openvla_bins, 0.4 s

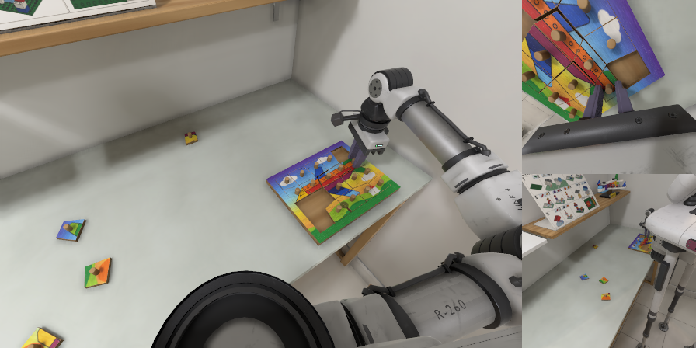R 266 -42 648, 0 63 77, -13 -77 63, 23. Base. Camera 507, 0 -63 -77

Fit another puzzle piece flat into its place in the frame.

124 119 116 128 128 128 53 128 128 128
